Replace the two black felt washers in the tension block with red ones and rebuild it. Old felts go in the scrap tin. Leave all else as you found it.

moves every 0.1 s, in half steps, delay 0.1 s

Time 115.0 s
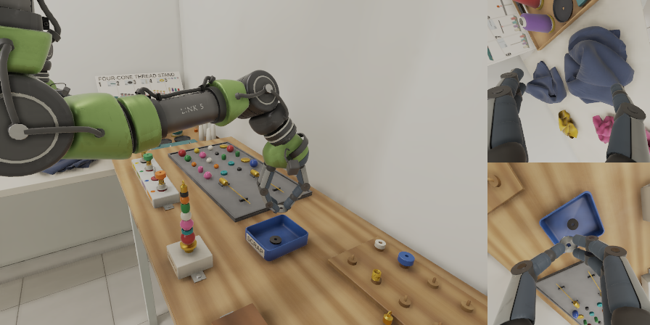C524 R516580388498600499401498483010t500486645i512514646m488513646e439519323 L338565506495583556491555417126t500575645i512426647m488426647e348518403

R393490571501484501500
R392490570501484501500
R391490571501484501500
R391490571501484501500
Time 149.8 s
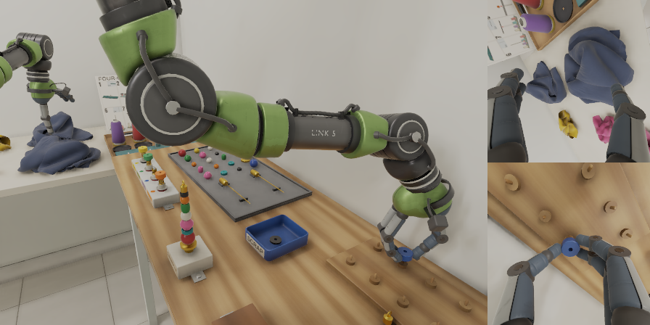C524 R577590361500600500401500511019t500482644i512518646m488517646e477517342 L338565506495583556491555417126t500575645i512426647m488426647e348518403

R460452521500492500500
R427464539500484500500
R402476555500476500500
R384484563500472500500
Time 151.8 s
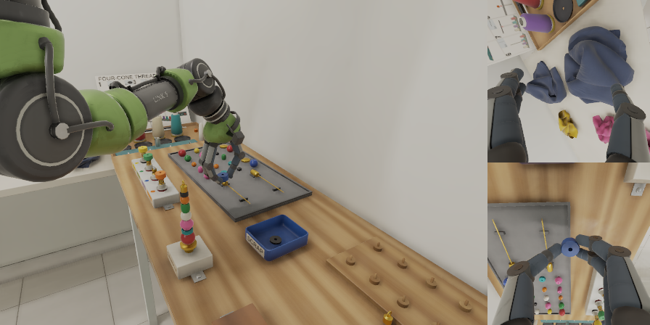C524 R483577414500600499423500437019t500482644i512518646m488517646e447519320 L338565506495583556491555417126t500575645i512426647m488426647e348518403

R379492569501470501500
R379492569501470501500
R381492570500470503500
R381492570500470503500
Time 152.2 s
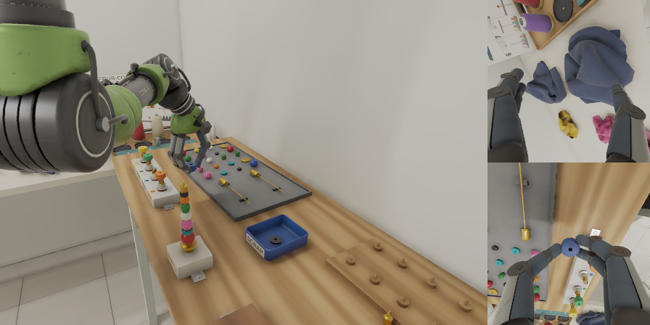C524 R462575426501600500435500424019t500482644i512518646m488517646e451520326 L338565506495583556491555417126t500575645i512426647m488426647e348518403

R382494569500472503500
R387502563501474501500
R400510555501476501500
R430522539501482501500
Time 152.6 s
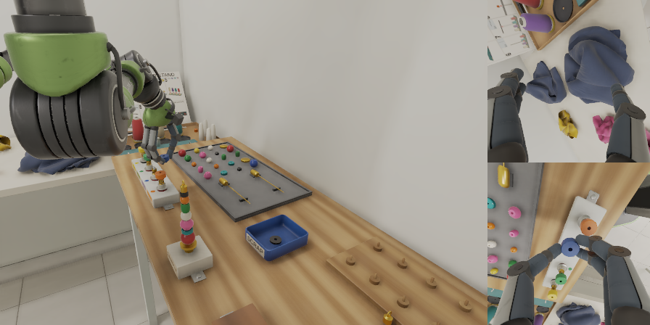C524 R442576437501600500449500414019t500482644i512518646m488517646e451521338 L338565506495583556491555417126t500575645i512426647m488426647e348518403

R460528521
R486522506
hold
hold
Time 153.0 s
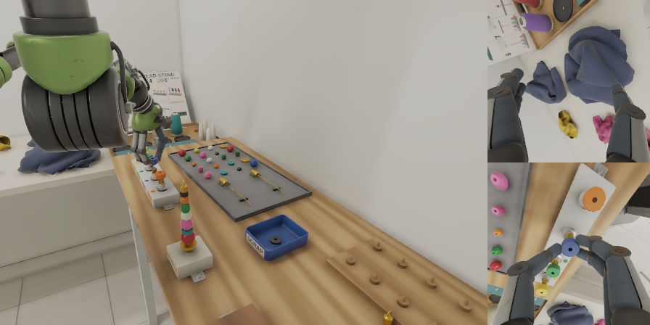C524 R437579440500600500453500412019t500482644i512518646m488517646e450521341 L338565506495583556491555417126t500575645i512426647m488426647e348518403

Rt500512496i500487496
hold
hold
hold
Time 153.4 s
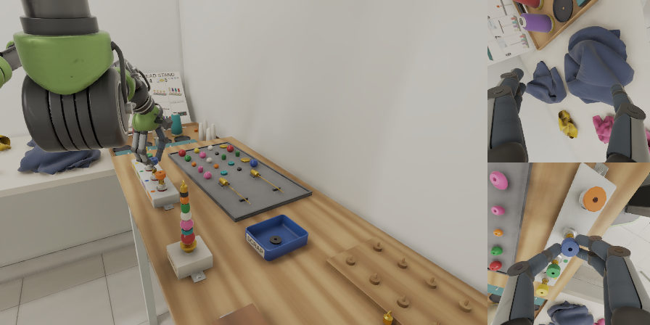C524 R437579440500600500452500412019t500482645i512518646m488517646e450521341 L338565506495583556491555417126t500575645i512426647m488426647e348518403

hold
R503500497
Rt500511496i500489496m500490496
hold
R500498497
hold
R500498497
R500502497
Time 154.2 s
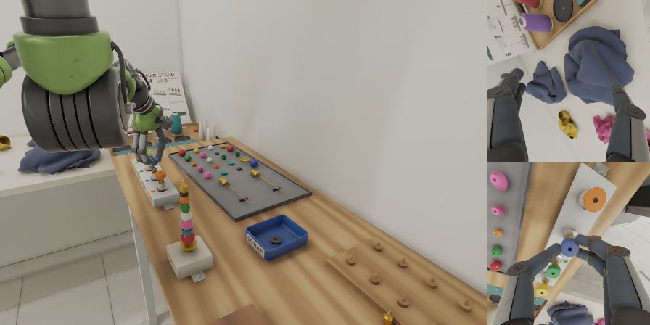C524 R437580440500600500452500412019t500482645i512518646m488517645e450521341 L338565506495583556491555417126t500575645i512426647m488426647e348518403

R500506497
R500510497
R501512499
hold
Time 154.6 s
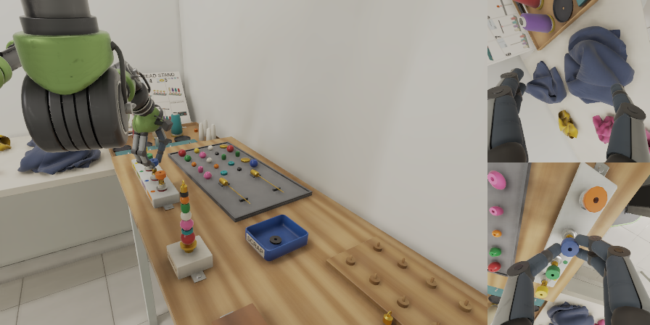C524 R437581440500600500452500412019t500482645i512518646m488517645e450521341 L338565506495583556491555417126t500575645i512426647m488426647e348518403

R501504499
hold
hold
R501500496500526500500
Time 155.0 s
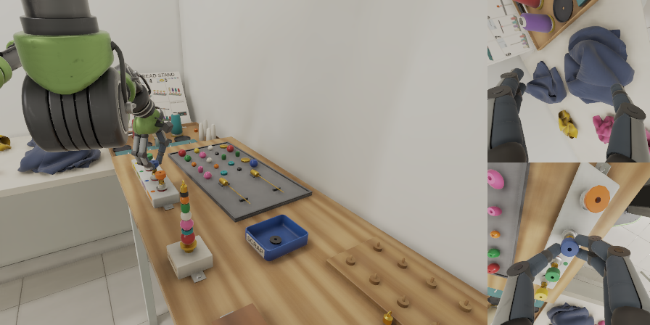C524 R437582440500600500452500412019t500481645i512518646m488516645e450521341 L338565506495583556491555417126t500575645i512426647m488426647e348518403

R501500496500554500500t500513496i500489496m500491497
R503500497500574500500
R503498497500576500500
R501498496500554500500
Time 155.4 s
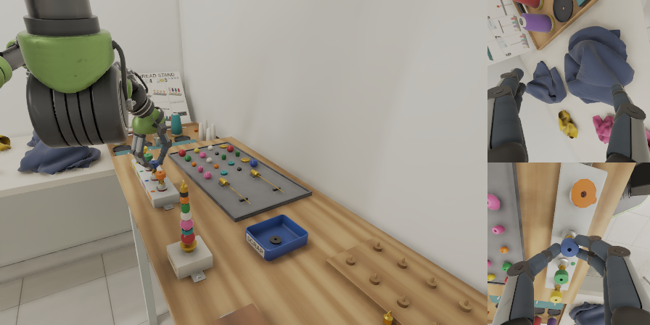C524 R437582440499600500424500435019t500481645i512517646m488516645e448520346 L338565506495583556491555417126t500575645i512426647m488426647e348518403

hold
hold
hold
Rt500512496i500490497m500492498
